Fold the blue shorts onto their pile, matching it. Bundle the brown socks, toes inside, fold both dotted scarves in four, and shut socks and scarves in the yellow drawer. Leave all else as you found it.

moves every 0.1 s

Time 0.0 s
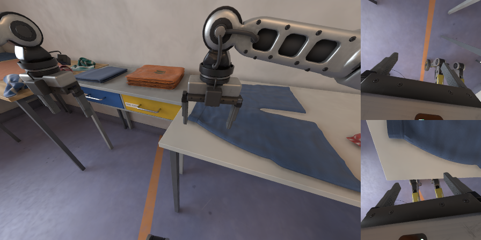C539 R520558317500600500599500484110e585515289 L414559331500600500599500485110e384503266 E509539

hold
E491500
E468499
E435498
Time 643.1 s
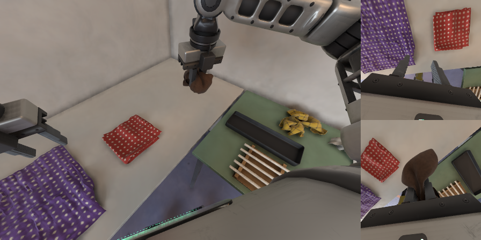C551 R514563337497600509594500534017e586519317 L421570284495599511588500548055e376510225 E483552

L500500500 B496500492
B497500494
hold
B499500499
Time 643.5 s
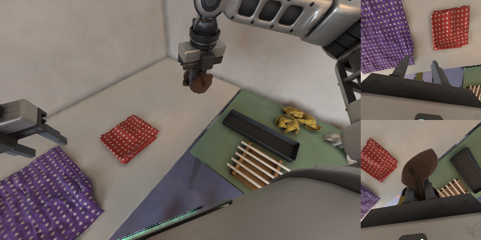C551 R514563337497600509594500534017e585519317 L421570284495599511588500548055e375510225 E483552

B499500498
B498500495
B497500493
B496500491
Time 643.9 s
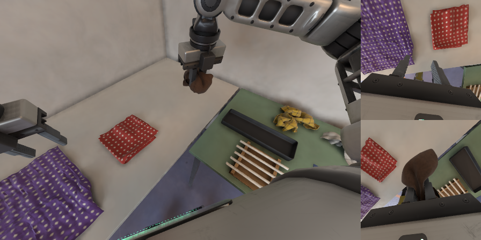C551 R514563336497600509594500534017e585519317 L421570284495599511588500548055e375510224 E483552

B495500488
B494500486
B493500485
B492500484
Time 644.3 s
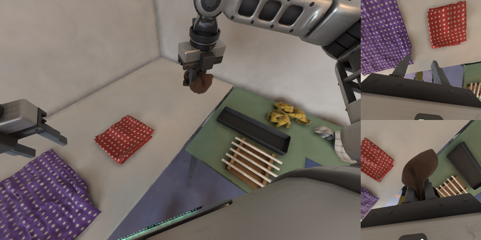C551 R514563336497600509594500534017e585519317 L421570284495599510588500548055e375510224 E483552

B492500484
B492500483
B493500483
B493500484
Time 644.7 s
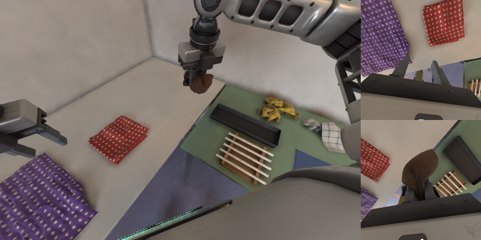C551 R514563336497600509594500534017e585519317 L421570284495599510588500548055e375510225 E483552

B493500485
B493500485
B494500487
B495500489
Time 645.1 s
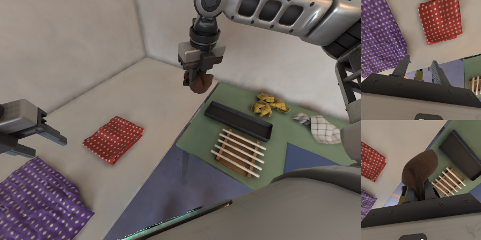C551 R514563336497600509594500534017e585519317 L421570284495599511588500548055e375510225 E483552

B496500491
B497500493
B498500496
hold
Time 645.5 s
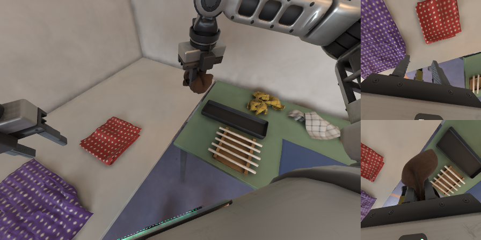C551 R514563336497600509594500534016e585519317 L421570284495599511588500548055e375510225 E483552

B499500498
B499500496
B497500494
B496500492
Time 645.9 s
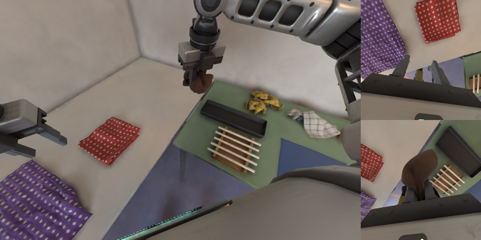C551 R514563336497600509594500534016e585519317 L421570284495599510588500548055e375510224 E483552

B495500490
B495500488
B494500486
B493500485
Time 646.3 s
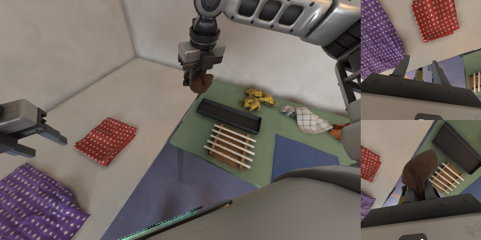C551 R514563336497600509594500534016e585519317 L421570284495599510588500548055e375510224 E483552

B492501484
B492501483
B492500483
B493500483
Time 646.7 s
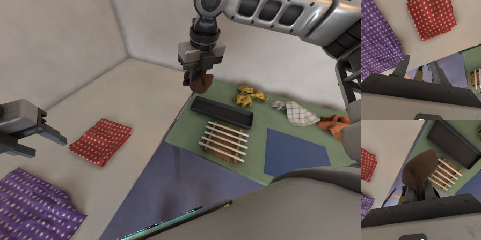C551 R514563336497600509594500534016e586519317 L421570284495599511588500548055e376510225 E483552

B493500484
B493500485
B494500486
B495500488
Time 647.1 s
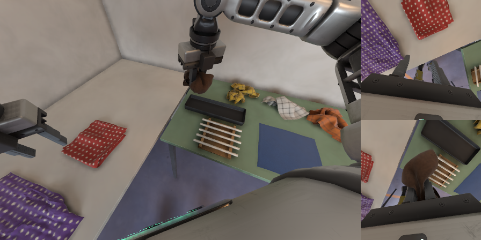C551 R514563336497600509594500534016e586519316 L421570284495599510588500548055e376510225 E483552

B495500490
B496500492
B497500494
hold
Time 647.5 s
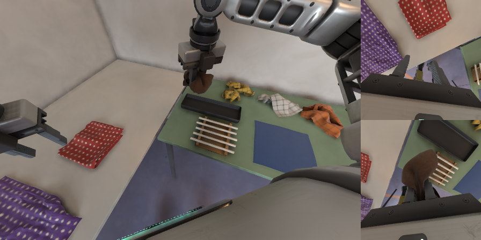C551 R514563336497600509594500534016e585519317 L421570284495599511588500548055e375510225 E483552

B500500499
B499500498
B498500495
B497500493
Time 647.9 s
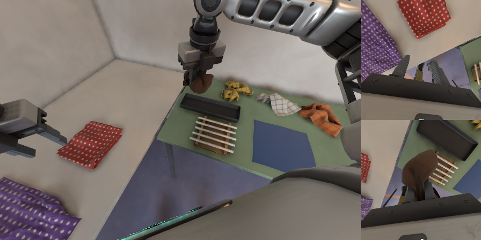C551 R514563336497600509594500534016e585519317 L421570284495599510588500548055e376510224 E483552

B496500491
B495500489
B494500487
B493500485
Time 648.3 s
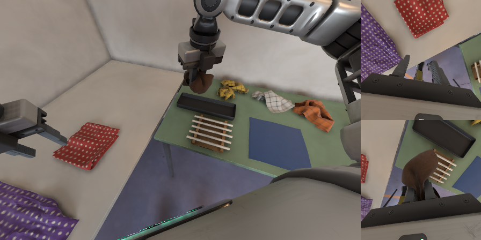C551 R514563336497600509594500534016e586519316 L421570284495599510588500548055e376510225 E483552

B492500484
B492500483
B493500483
B493500483
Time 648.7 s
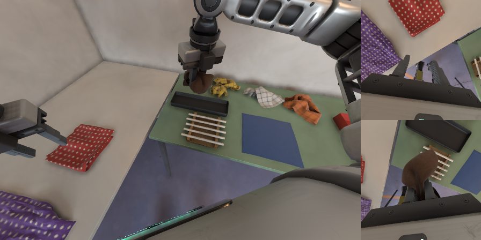C551 R514563336497600509594500534016e585519317 L421570284495599511588500548055e375510225 E483552

B492500484
B492500485
B493500486
B494501487
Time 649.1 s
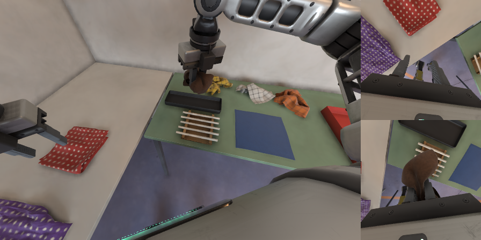C551 R514563337497600509594500534016e586519316 L421570284495599511588500548055e375510225 E483552

B495501488
B496500490
B497499493
B498500495
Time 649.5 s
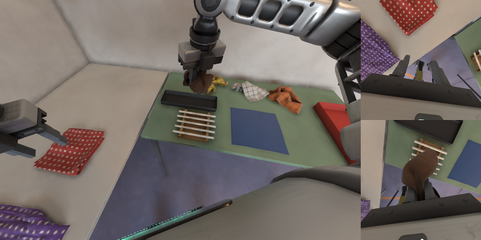C551 R514563336497600509594500534016e586519316 L421570284495599511588500548055e376510225 E483552

hold
B497500494
B492500483
B485500467
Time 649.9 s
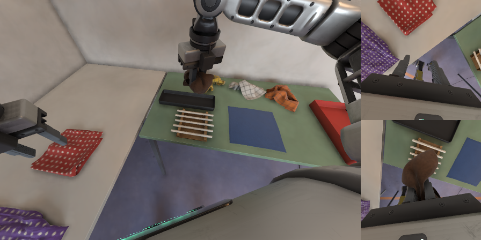C551 R514563336497600509594500534016e586519316 L421570284495599510588500548055e376510224 E483552

R502499499 B478501452
L501499500 B473501441
B469502433
L501500500 B468502429
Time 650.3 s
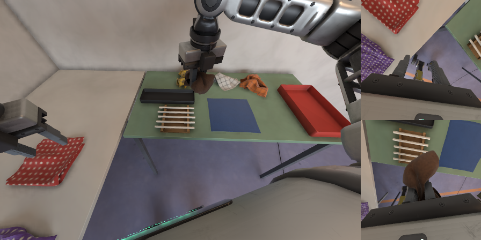C551 R514563336497600509594500534016e589519313 L421570284495599510588500548055e376510227 E483552

B468502429
R500500500 B470502433
B473502441
B478501451
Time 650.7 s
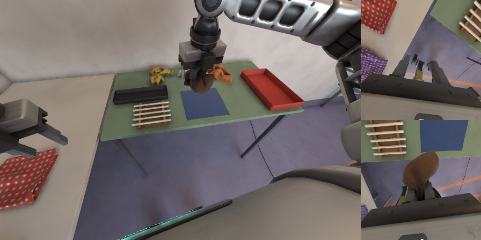C551 R514563337496600509594500534016e585519317 L421570284495599510588500548055e375510225 E483552

B484501465
B491500480
R498500501 B496500494
R498500501500500499500 L498501500 B494500500
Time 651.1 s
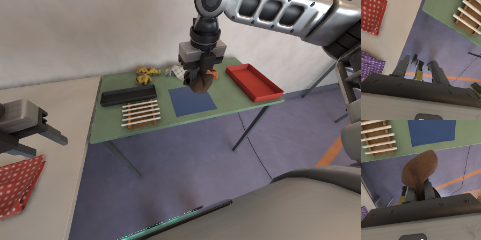C551 R514563337497600509594500534016e585519317 L421570284495599510588500548055e375510225 E483552

R499500500 B487500501
L500499498 B479500500
B471500500
B464500500
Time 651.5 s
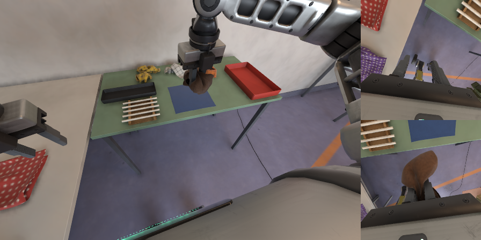C551 R514563336497600509594499535016e585519317 L421570284495599510588500548055e375510224 E483552

B458500500
B452500500
B446500500
B441500500
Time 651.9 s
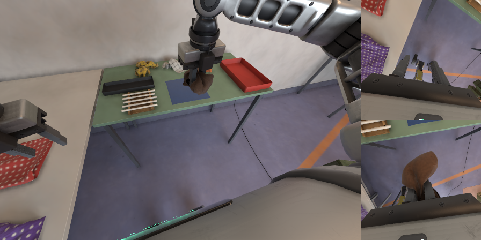C551 R514563336497600509594499535016e586519314 L421570284495599510588500548055e376510221 E483552

B438500501
B434500501
B431500500
B429500500
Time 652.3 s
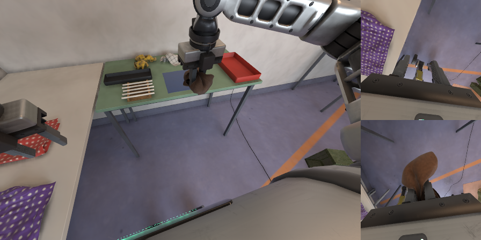C551 R514563336497600509594499535016e585519317 L421570284495599510588500548055e376510224 E483552

B429500500
B428500500
B428500500
B430500500
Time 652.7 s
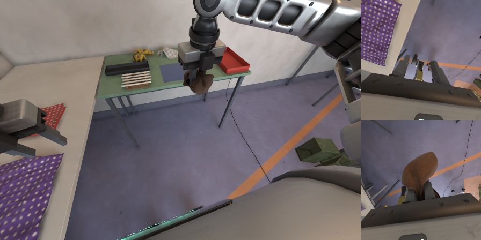C551 R514563336497600509594499535016e585519317 L421570284495599510588500548055e375510224 E483552

B432500500
B435500501
B438500501
B442500500
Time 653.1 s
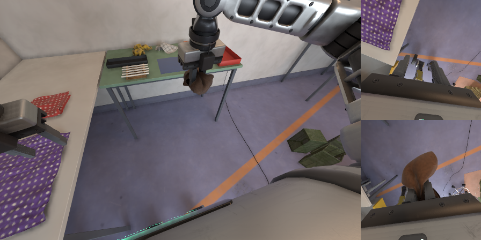C551 R514563336497600509594499535016e585519317 L421570284495599511588500548055e375510225 E483552

B447500500
B453500500
B459500500
B466500500
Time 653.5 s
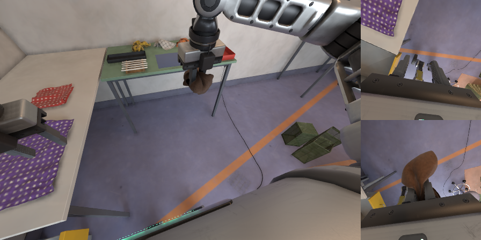C551 R514563337497600509594499535016e585519317 L421570284495599511588500548055e375510225 E483552

B472500500
B479500500
B487500500
hold
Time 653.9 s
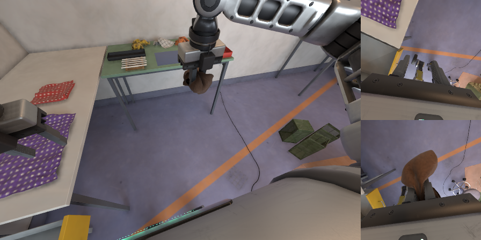C551 R514562337497600509594499535016e585519317 L421570284495599511588500548055e375510225 E483552

hold
hold
hold
hold
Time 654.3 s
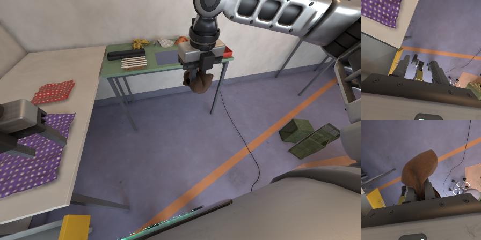C551 R514563336497600509594499535016e585519317 L421570284495599511588500548055e375510224 E483552

hold
hold
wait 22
B500500502
B500500504
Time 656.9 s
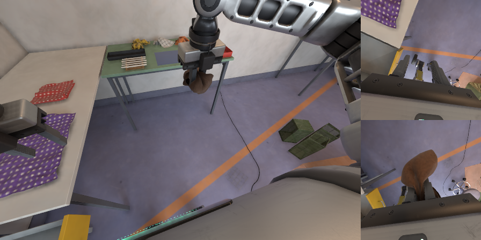C551 R514563336497600509594499535016e585519317 L421570284495599511588500548055e375510224 E483552

B500500507
B500500509
B500500511
B500500513
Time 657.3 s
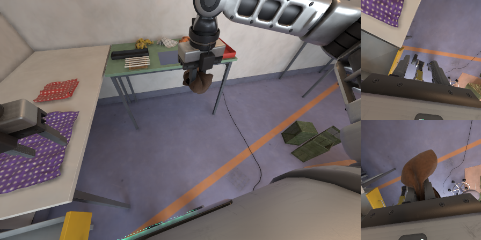C551 R514563336497600509594499535016e585519317 L421570284495599511588500548055e375510224 E483552

B500500515
B500500516
B500500516
B500500517
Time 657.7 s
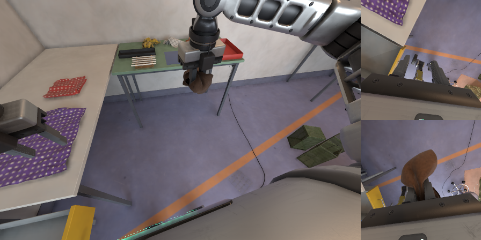C551 R514563336497600509594499535016e585519317 L421570284495599511588500548055e375510224 E483552

B500500517
B500500517
B500500516
B500500514
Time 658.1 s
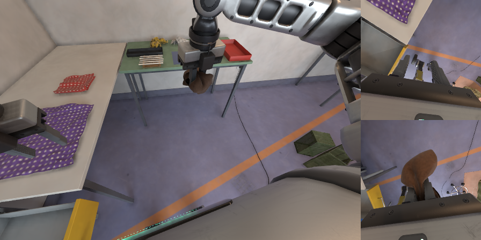C551 R514563336497600509594499535016e585519317 L421570284495599511588500548055e375510224 E483552

B500500513
B500500512
B500500510
B500500507
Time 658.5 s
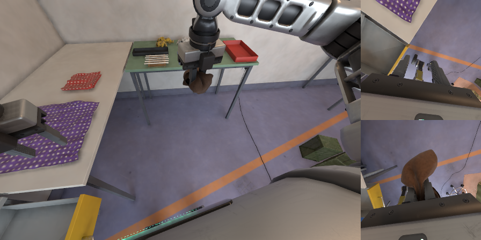C551 R514563336497600509594499534016e585519317 L421570284495599511588500548055e375510224 E483552

B500500504
hold
B500500501
B500500503
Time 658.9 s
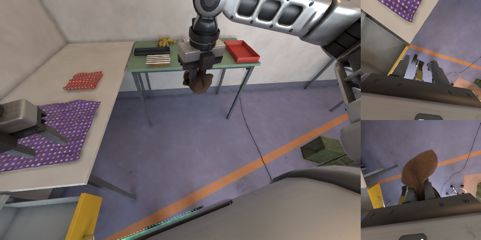C551 R514563336497600509594499534016e585519317 L421570284495599511588500548055e375510224 E483552

B500500506
B500500508
B500500510
B500500511
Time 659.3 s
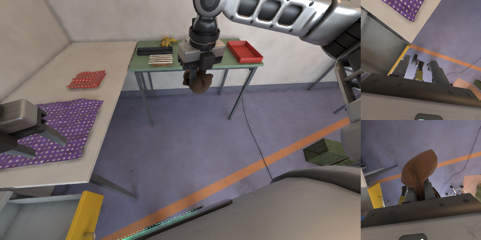C551 R514563336497600509594499534016e585519317 L421570284495599511588500548055e375510224 E483552

B500500513
R500500500500499500500 B500500515
B500500516
B500500516
